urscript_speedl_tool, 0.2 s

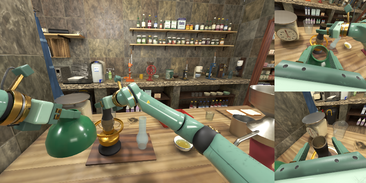R -159 217 509, -67 41 62, 68 0 74, 76. L -218 170 316, 27 52 81, 95 0 -32, 56. Base. Head -23 17. Camera 489, 0 30 96, 100 0 0

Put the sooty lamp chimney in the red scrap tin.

speedl(in_tool([0.000, 0.000, 0.000, 0.00, -0.01, 0.00]), a=5) # right
rq_move(79) # right
speedl(in_tool([0.000, 0.000, 0.000, 0.00, 0.00, 0.00]), a=5) # left
rq_move(148) # left
set_base([0.000, 0.000, 0.00])
set_head([0.00, 0.00])
